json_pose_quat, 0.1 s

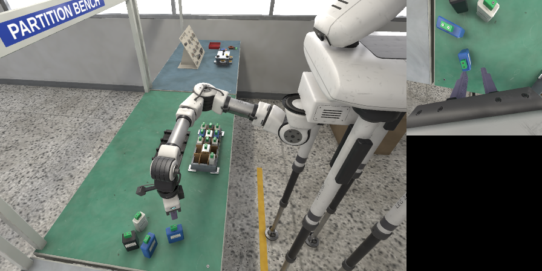R 649 289 143, 0 -1 -100, 46 -89 1, 31. Base. Camera 459 695 852, 14 -75 -64, -99 -16 -2
{"arm": {"position": [0.649, 0.289, 0.143], "rotation": [0.004, 0.972, 0.237, -0.002], "gripper": 0.031}, "base": [0.000, 0.000, 0.000]}

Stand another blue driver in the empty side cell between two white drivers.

{"arm": {"position": [0.654, 0.317, 0.132], "rotation": [0.002, 0.977, 0.214, 0.003]}}
